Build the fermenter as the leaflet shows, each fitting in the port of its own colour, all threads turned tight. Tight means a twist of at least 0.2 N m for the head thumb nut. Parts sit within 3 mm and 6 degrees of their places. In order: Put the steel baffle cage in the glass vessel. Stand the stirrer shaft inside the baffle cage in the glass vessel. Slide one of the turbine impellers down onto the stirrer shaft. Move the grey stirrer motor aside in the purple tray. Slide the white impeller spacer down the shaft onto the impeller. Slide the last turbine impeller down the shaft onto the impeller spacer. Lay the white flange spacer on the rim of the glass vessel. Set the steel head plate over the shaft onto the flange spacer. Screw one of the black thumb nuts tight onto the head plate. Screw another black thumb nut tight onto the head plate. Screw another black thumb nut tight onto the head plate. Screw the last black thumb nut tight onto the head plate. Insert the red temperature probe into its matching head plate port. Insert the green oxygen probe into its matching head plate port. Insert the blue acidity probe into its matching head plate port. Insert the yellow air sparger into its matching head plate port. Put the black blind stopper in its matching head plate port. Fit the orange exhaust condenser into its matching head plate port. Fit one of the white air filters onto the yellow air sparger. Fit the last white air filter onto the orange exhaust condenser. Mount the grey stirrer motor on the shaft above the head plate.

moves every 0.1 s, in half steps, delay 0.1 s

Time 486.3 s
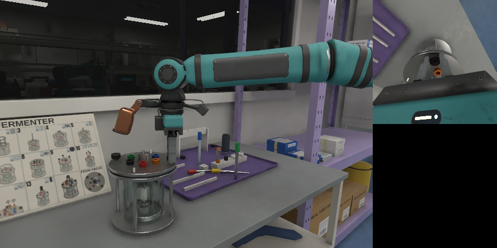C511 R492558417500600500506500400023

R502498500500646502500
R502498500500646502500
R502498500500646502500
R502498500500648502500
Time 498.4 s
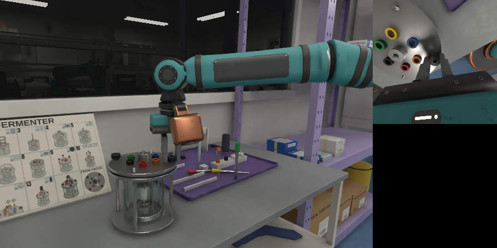C511 R492559417500600500597500522024

R504496500500642500500
R504496500498644502500
R504496500498644502500
R504498500500644502500
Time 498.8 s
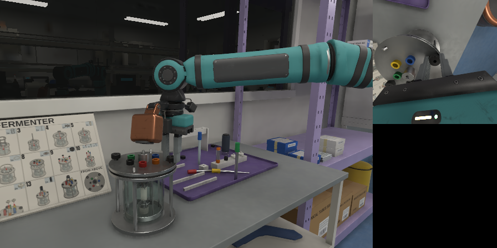C511 R492559417500600500585500447024

R502498500500642500500
R502498500500642500500
R502498500500642500500
R502498500500644500500
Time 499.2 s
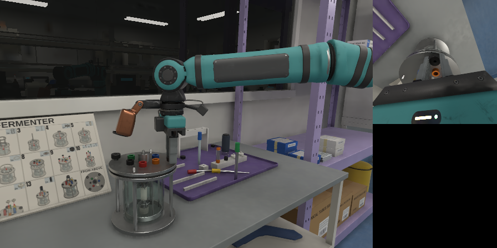C511 R492559417500600500520500402023

R502498500500644502500
R502498500500644502500
R502498500500644502500
R502498500500644500500
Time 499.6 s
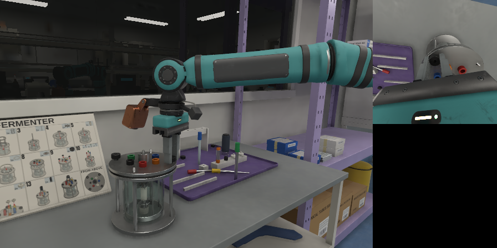C511 R492559417500600500443500418023

R504498500500644500500
R504498500500642500500
R504498500500642500500
R504498500500642500500
